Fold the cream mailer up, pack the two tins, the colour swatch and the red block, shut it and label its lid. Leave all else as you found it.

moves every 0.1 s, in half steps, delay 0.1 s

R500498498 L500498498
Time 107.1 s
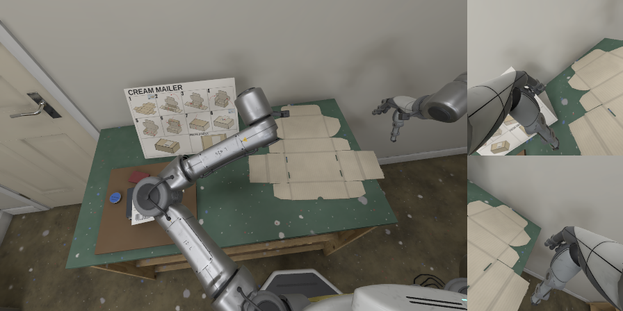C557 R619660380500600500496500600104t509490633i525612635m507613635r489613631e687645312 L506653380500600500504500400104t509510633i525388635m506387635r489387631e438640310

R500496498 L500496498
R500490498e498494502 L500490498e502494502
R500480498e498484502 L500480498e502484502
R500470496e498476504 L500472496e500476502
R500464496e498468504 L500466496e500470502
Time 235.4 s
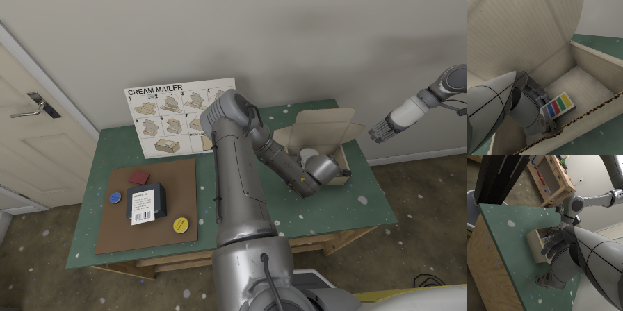C557 R618665374489596524416504446045t514520634i525581636m507581635r489582631e691590310 L558701362500600502501502400035t513483634i525432635m506432635r489432632e489596336

L498498498
L498468496t500501500i500499499m500499500r501499500e502472502
Re498504504 L499412494t500501500m500499500r500499500e492428499
L493376489500500498500t499504500i500495500m500495500r500495500e473402493
L480370480499500494500t499506500i500488500m500488500r500489500e454398483
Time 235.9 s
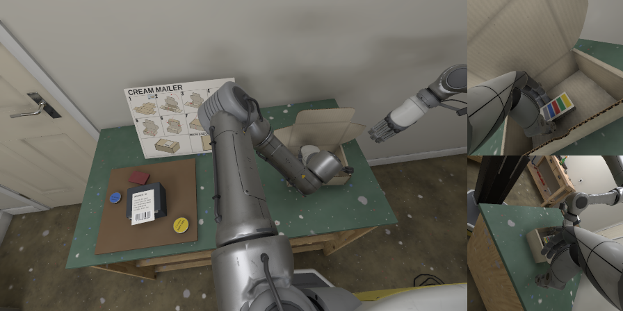C557 R618665374489596524416504446045t514520634i525581636m507581635r489582631e691590310 L558689361501600503501503400040t513485634i525430635m506429635r489430632e486583336

L452390469501500490500t499507500i500484500m500484500r500484500e427416472
L416424451498500486500t499507500i500484500m500485500r500483499e389448456
L389456442498500484500t499508500i500487500m500487500r499486499e357482439
L375480441498500484500t499509500i500489500m500489500r499488500e342506421
L371492442498500484500t498510500i500489500m500489500r500489500e342512401
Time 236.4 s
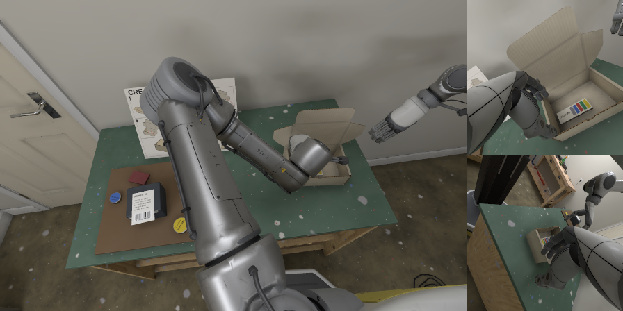C557 R618665374489596524416504446045t514520634i525581636m507581635r489582631e691590310 L539667351512599503501503400073t511497634i525408636m507408636r489407631e453571322

L373496441498500484500t499509500i500490500m500490500r500490500e348510380
L373496441498500484500t499505500e362506358
L373496441499500488500t500501500e378492344
L373494441499500490500t500498500e406484335
L375494441499500492500t500497500e422486323
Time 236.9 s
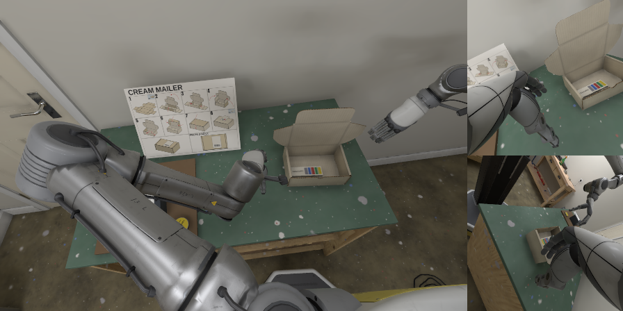C557 R618665374489596524416504446045t514520634i525581636m507581635r489582631e691590310 L508666337524597503502503400095t509507634i525396636m507396636r489395631e423572292

L377494443498500498500e440496319
L377494443498500504500t500498500e463492327
L377494443499500510500t500498500e487480346
L379494445498500516500
L383502446498498522500
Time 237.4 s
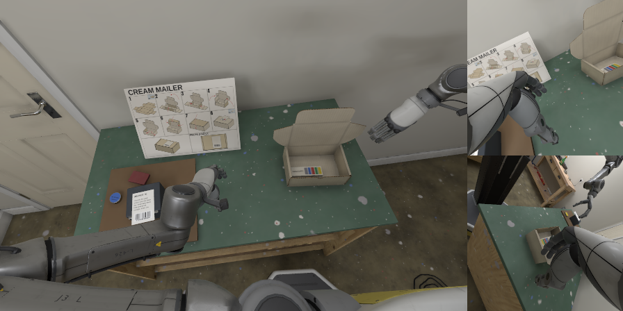C557 R618664374489596524416504446045t514520634i525581636m507581635r489582631e691590310 L474664322524597503501503400091t510503634i525396636m507396636r489395631e409568245

L388520448499498524500e512476426
L394544449499500524500e510484467
L400566453498500522500e502494498
L428558464500500514500e497504510
L468530481499500506500
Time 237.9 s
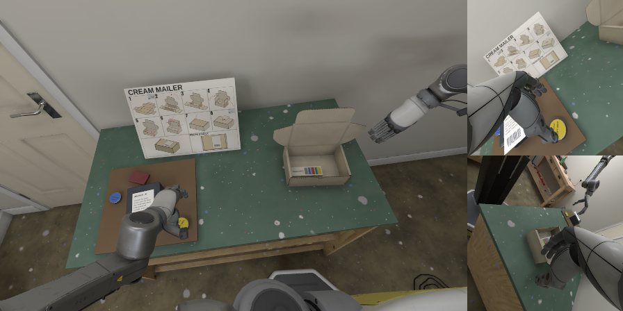C557 R618664374489596524416504446045t514520634i525581636m507581635r489582631e691590310 L440675308501600502501502400090t510502634i525396636m507396636r489395631e411564227

hold
hold
hold
hold
L502524500i500501500m500501500r500502500
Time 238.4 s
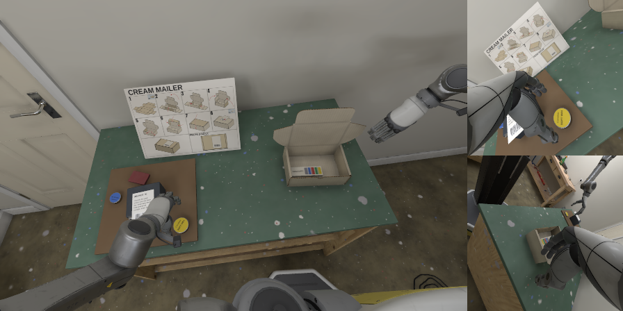C557 R618665374489596524416504446045t514520634i525581636m507581635r489582631e691590310 L438677307500600502501502400090t510502634i525396636m507396636r489395631e411564227

L504550502t501497500i500504500m500504500r500505500
L502560504i500504500r500505500
L502560502i500504500m500504500r500505500
L502558500t501497500i500504500m500505500r500505500e489540547
L502556496i500504500m500505500r500505500
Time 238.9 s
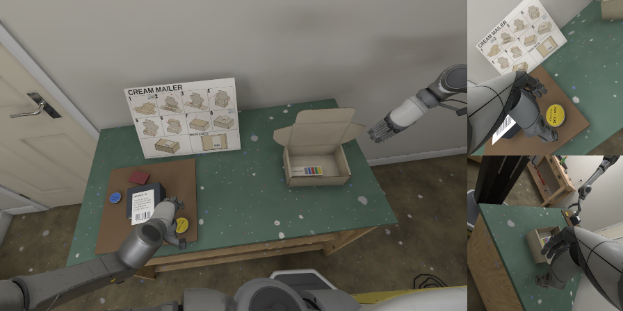C557 R618665374490596524416504446045t514520634i525581636m507581635r489582631e691590310 L439689308500600502501502400083t510499634i525400636m506400636r489401631e408570240

L502544496t501497500i500504500m500505500r500505500
L502528500t501497500i500504500m500505500r500505500
L502514498t501497500i500504500m500505500r500505500
Lt501496500i500504500m500505500r500505500
L502504498t501495500i500505500m500505500r500505500
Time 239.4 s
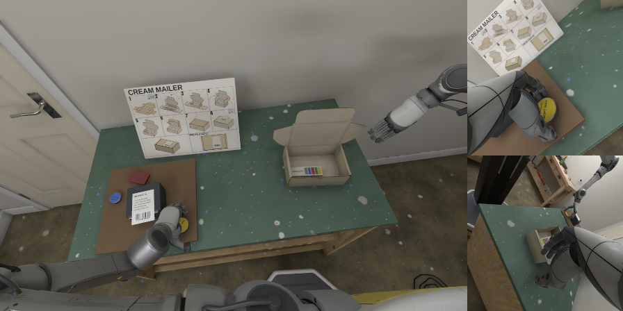C557 R618664374489596524416504446045t514520634i525581636m507581635r489582631e691590310 L439699308500600502501502400072t511496634i525407636m506408636r489410631e407577246

Li500505500m500505500r500505500
Lt501494500i500505500m500505500r500505500
Li500505500m500505500r500505500
Lt501493500i500505500m500505500r500505500
Li500505500m500505500r500505500
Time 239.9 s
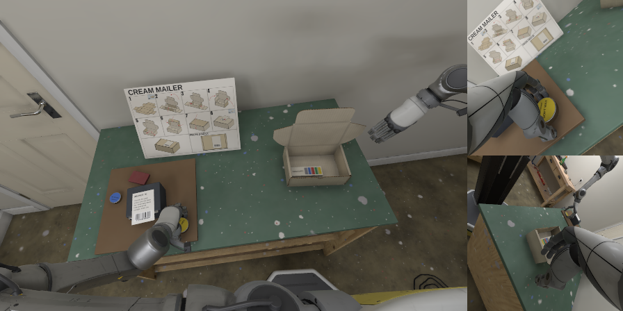C557 R618665374489596524416504446045t514520634i525581636m507581635r489582631e691591310 L439699308500600502501502400065t511495634i525415636m506413635r489418631e407577246

Lt501493501i500505500m500505500r500505500
Lt501492501i500505500m500505500r500505500
Li500506500m500505500r500505500
Lt501494500i500506500m500505500r500505500
Li500506500m500505500r500505500
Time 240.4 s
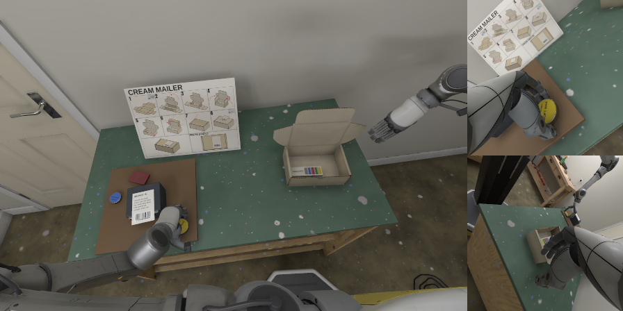C557 R618665374489596524416504446045t514520634i525581636m507581635r489582631e691591310 L439699308500600501501501400057t511493634i525420636m506419635r489425631e407577246

Lt501494500i500507500m500505500r500505500
Lt500498500i500507500m500505500r500505500
Li500508499m500500499r500505500
Li500509499m500499499r500505500
Lt500496500i500504499m500501499r499500500
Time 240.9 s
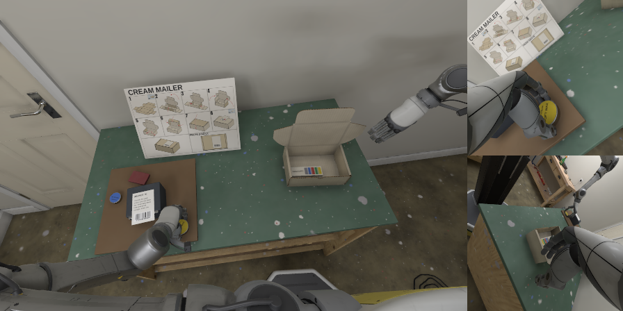C557 R618665374489596524416504446045t514520634i525581636m507581635r489582631e691591310 L439699308500600502501502400052t512492634i525426636m506424636r489433631e407577246

Lt501489500i499506498m500504500r500499500
Lt501482499i498510497m500506499
Lt501478499i498512497m500506499r500501499
Lt501479498
Lt501478498i499513497m500507498r500502499
L502496498t501479498
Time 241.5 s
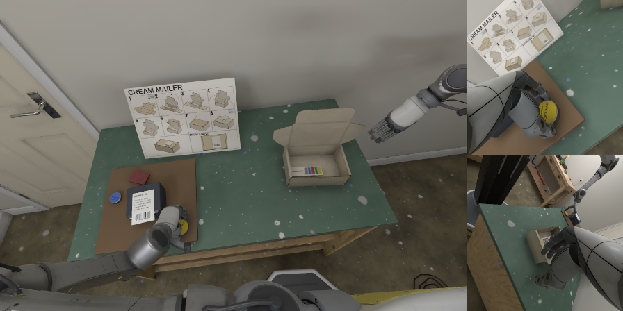C557 R618664374489596524416504446045t514520634i525581636m507581635r489582631e691591310 L439699308500600502501502400049t512491634i525427636m506425635r488433631e407577246

L504448498t501479498r500501500
L510394501500500498500t501479498
L527382507495500494500t501479498
L544396517491500489500t501479498
L544426517489500487500t501479498
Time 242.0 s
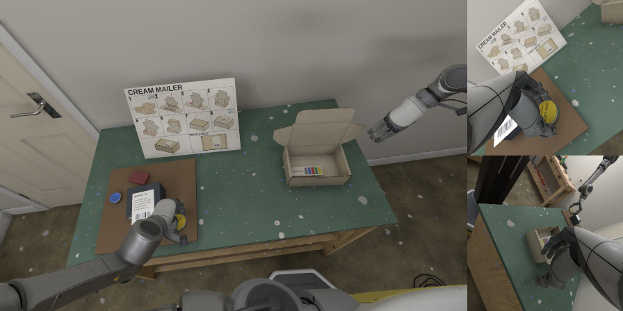C557 R618664373490596524416504446045t514520634i525581636m507581635r489582631e691590310 L443679309503600499501499400049t512491634i526428636m507425635r488434631e410565232

L529462511493500493500t501479498
L517486506496500496500t501479498
L515492506498500496500t501479498
L517490504498500496500t501479498
L517488504498500498500t501479498
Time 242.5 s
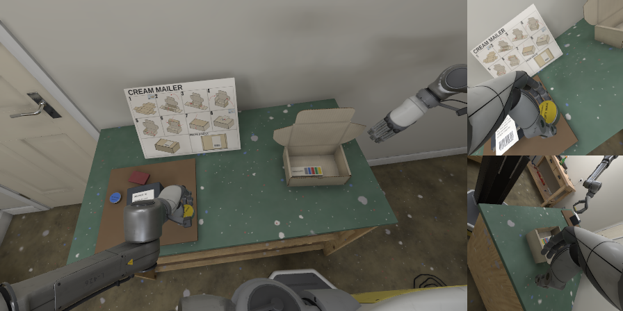C557 R618665374490597524416504446045t514520634i525581636m507581635r489582631e691591310 L450671312510599493501493400049t512491634i526428636m507425635r488434631e410564231

L517490504498500498500t501479498
L517490504498500496500t501479498
L517490504498500496500t501479498
L517490504498500496500t501479498
L517490506496500496500t501479498
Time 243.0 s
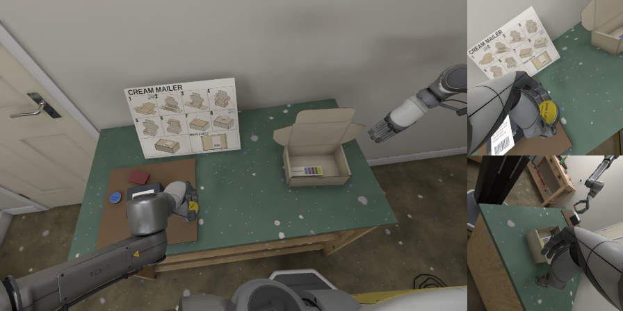C557 R618665374490596524416504446045t514520634i525581636m507581635r489582631e691590310 L454669314513599490501490401049t512491634i526428636m507425635r488434631e410564233

L517490506t501479498
L517490506498500496500t501479498
L517490504498500496500t501479498
L525494507498500496500t501479498m500508498
L535498510498500496500t501479498
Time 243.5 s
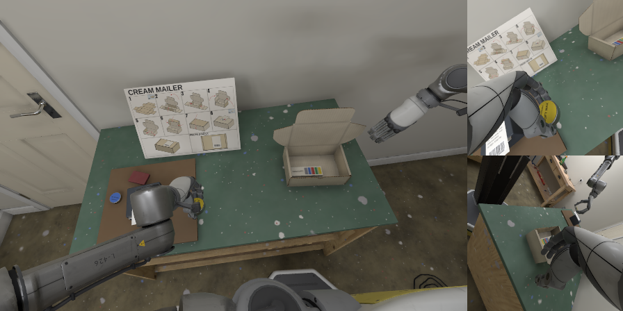C557 R618665374490596524416504446045t514520634i525581636m507581635r489582631e691590310 L459666316516598487500486401049t512491634i526428636m507425635r488434631e409565236

L540498512496500498500t501479498e501502546
L538498514496500498500t501479498e502488556
L544496515498500498500t501479498e508482570
L548496517496500498500t501479498r501500500
L559496524t501479498
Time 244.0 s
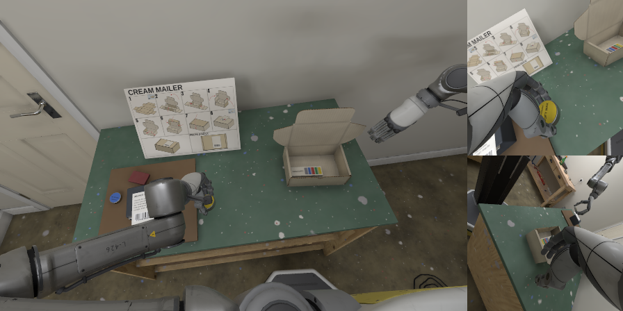C557 R618664374490596524416504446045t514520634i525581636m507581635r489582631e691590310 L468667319519597485500484401048t512491634i526428636m507425636r488434631e409566244

L588502535t501479498e527474634
L615504542t501479498e551474671
L628500544502502502500t501479498e581472684
L631498542504500504500t501479498e598476676
L629498542509500505500t501479498e599504652
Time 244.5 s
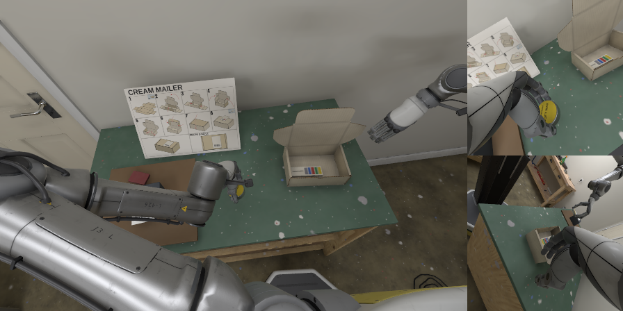C557 R618665374490597524416504446045t514520634i525581636m507581635r489582631e691590310 L496667330518597484500483401048t512491634i526428636m507425636r489433631e427557292

L629500540509500505500t501479498e588540627
L627500540509500507500t501479498e593550615
L625500543509500507500t501479498e614532608
L626502545509500507500t501479498e637512598
L628502544511500509500t501479498m499508497e646506583
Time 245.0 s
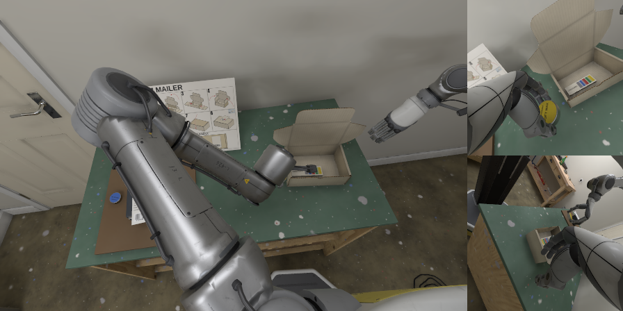C557 R618664374490596524416504446045t514520634i525581636m507581635r489582631e691590310 L528668341512599490501490401048t512491634i526428636m507425636r489433631e450564318

L628500544511500509500t501479498i497513497e646506565
L623504543511500509500t502479498e644510549
L620514545511500509500t502479498m500508497e639520537
L614530546509500507500t502479498e630534526
L606550549507500505500t501479498e617558519
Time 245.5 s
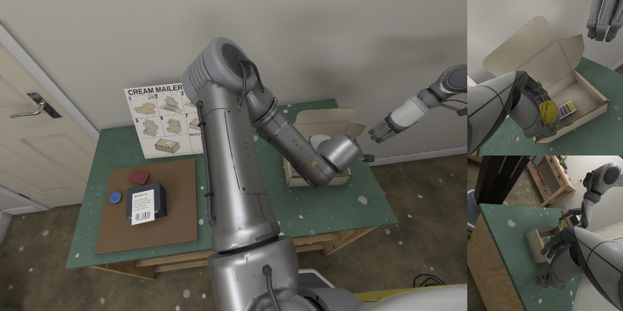C557 R618665374489596524416504446045t514520634i525581636m507581635r489582631e691590310 L563670354503600498501498400048t512491634i525428636m506425635r489433631e490566334

L583554541506500503500t501479498e590564512
L540530520t501479498e543540505
Lt501479498e508514501
L492498499t501479498
Lt501479498
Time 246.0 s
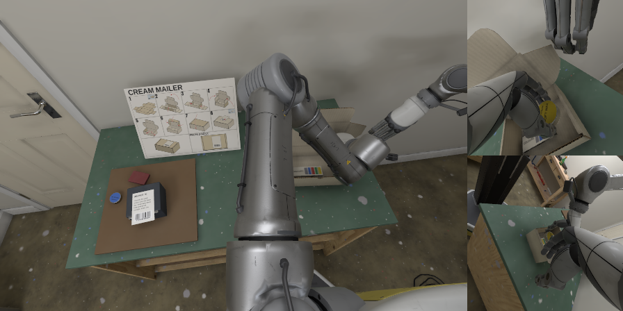C557 R618665374489596524416504446045t514520634i525581636m507581635r489582631e691590310 L581680362500600502501502400049t512491634i525428636m506425635r489433631e509576336

Lt501479498
Lt501478498
L496498500t501478498
Lt501479498
Lt501479498
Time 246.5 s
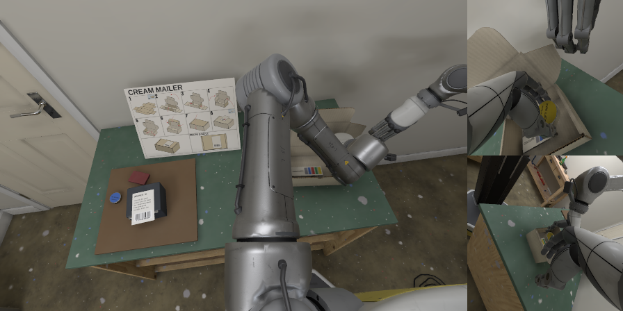C557 R618665374489596524416504446045t514520634i525581636m507581635r489582631e691590310 L580680362500600502501502400049t512491634i525428636m506425635r489433631e509576336

Lt501479498
Lt501478498
L500500498t501478498r500500501
L498528496t501479498
L497562494t501479498e507552505
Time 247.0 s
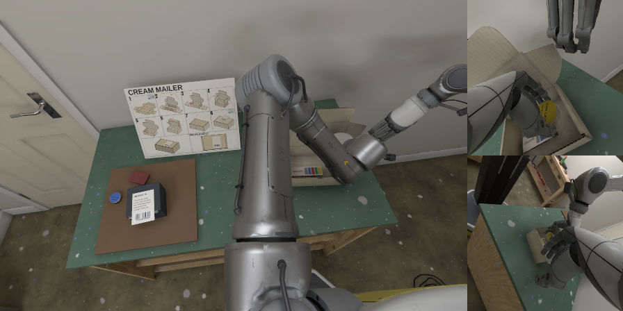C557 R618665374489596524416504446045t514520634i525581636m507581635r489582631e691590310 L580683362500600502501502400049t512491634i525428636m506425635r489433632e509579337

L498580496t501478498r500501500e511568505
Re496506504 L498580498t501478498e512572501
L498560498t501478498e508558499
L498534496t501479498e506536499
L498514496t501479498i499512496e504518500
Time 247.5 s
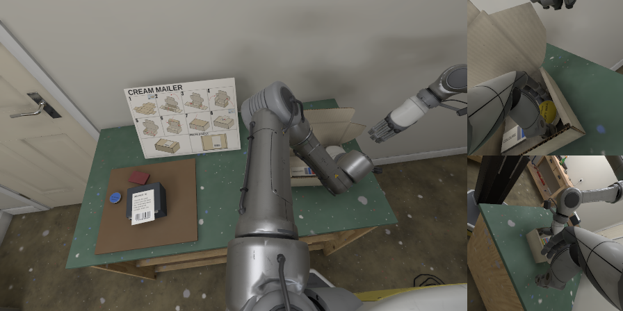C557 R618665374489596524416504446045t514520634i525581636m507581635r489582631e691591310 L580701362500600502501502400049t512491634i525428636m506425635r489433632e512594337

Lt501478498e502508500
Lt501478498
Lt501478498
Lt501478498
Lt501478498
L498498496500502500500t501478498
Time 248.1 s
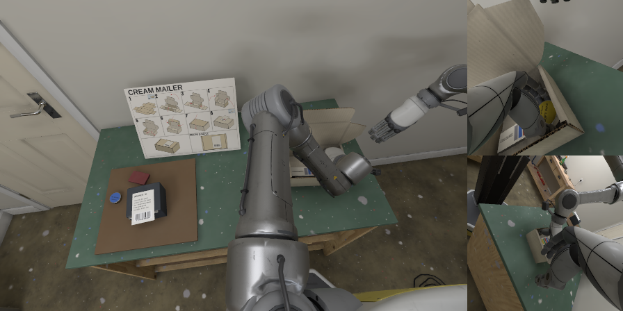C557 R618665374489596524416504446045t514520634i525581636m507581635r489582631e691591310 L580701362500600502501502400048t512491634i525428636m506425635r489433632e512594337

Lt501478498
Lt501478498
Lt501478498
Lt501478498i498512497
Lt501478498
Lt500487499i499507498m500505498
Lt500498500i500501500m500501500r500501500
Lt500501500i501500500m500499500r500499500
Li500499500
L500474496t500499500i500499500m500499500r500498500
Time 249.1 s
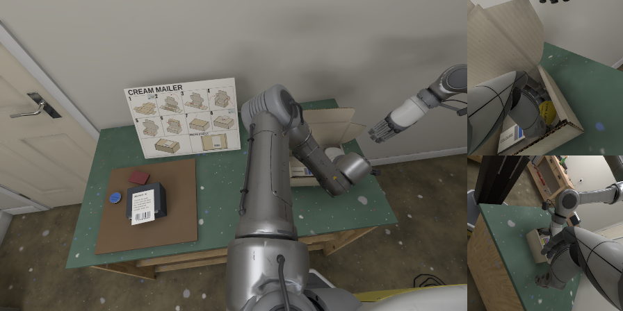C557 R618665374489596524416504446045t514520634i525581636m507581635r489582631e691591310 L580701361500600502500502400052t511493634i526427636m506424635r489433632e511594337

L499422494t500501500i500499500m500499500r500498500e492436501
L493380491t499504500i500496500m500496500r500496500e486398498
L482368482t499505500i499490500m500489500r500490499e469392493
L459384472t499505500i499485499m500485500r500485499e450400487
L422418466498504500500t499506500i500482499m500485500r500487500e422424484
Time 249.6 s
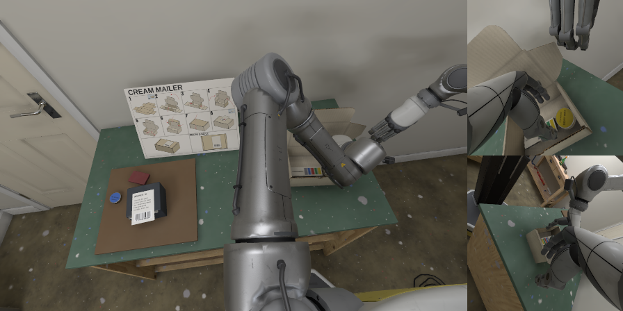C557 R618664374489596524416504446045t514520634i525581636m507581635r489582631e691590310 L578676359500600503500503400064t511497634i525419636m506416635r489425632e507576336

L390450468498506500500t499507500i500484500m500487500r500480500e393450481
L369476482500506500500t499506500i500488500m500490500r500481500e377472477
L362492493t500503500e368486468
L361496499498504500500t500499500e366492456
L363496499498506500500
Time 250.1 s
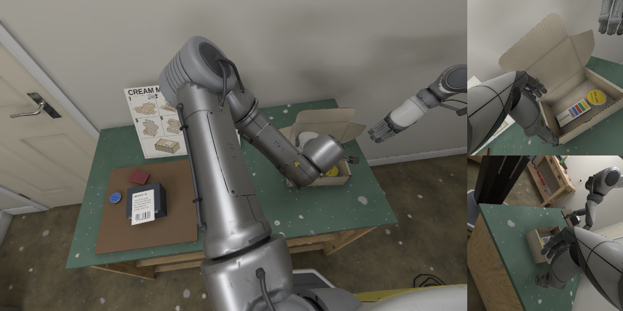C557 R618665374489596524416504446045t514520634i525581636m507581635r489582631e691590310 L546667354501600503496503400091t509506634i525399636m506399635r489399632e478563331

L365496497498506502500t500498500e355514429
L365496497498504502500t500498500e354526413
L363496499500504500500t500497500e366522400
L363496501500504500500t500497500e384516392
L365496501500504500500t500497500e399514386
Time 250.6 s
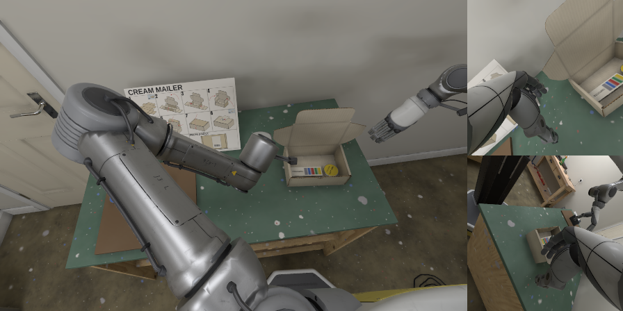C557 R618665374489596524416504446045t514520634i525581636m507581635r489582631e691590310 L509666355500600502490502400087t510502634i525398636m506398635r489398631e438566309

L367494498500504500500e415510385
L365494499500506500500e434506389
L365494499500506500500e448502395
L367494500500504500500e462500408
L367494500500504500500
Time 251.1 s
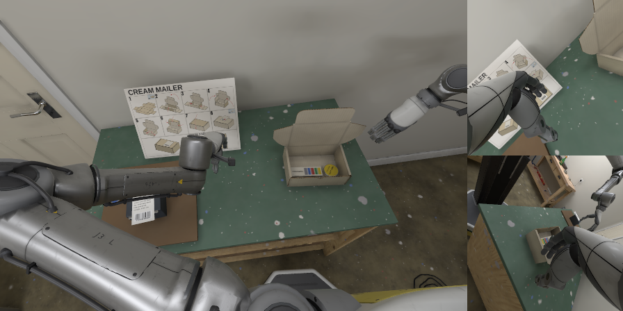C557 R618665374489596524416504446045t514520634i525581636m507581635r489582631e691590310 L471665356500600502485502401085t510499634i525398636m506398635r489398631e416568277

L367496500500504500500
L367496500500504500500e488494449
L367494500500504502500e491498459
L375494500502504502500e495498472
L395494499502504502500e501488494
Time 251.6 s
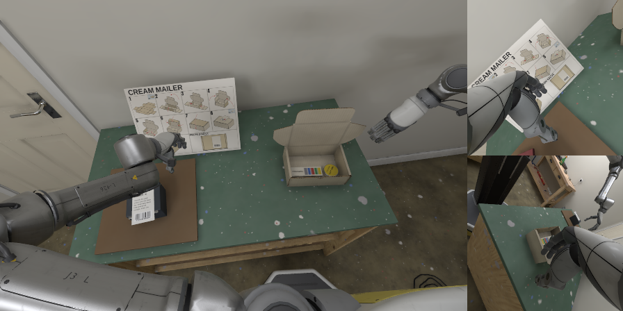C557 R618664374490596524416504446045t514520634i525581636m507581635r489582631e691590310 L431664357501600502480503402085t510499634i525398636m506398635r489398631e411567258

L407496498500504502500e507482511
L411502500e504496518
L409516498498504502500e498520518
R502498498 L403528495496504502500e494538521
L399544495498506502500
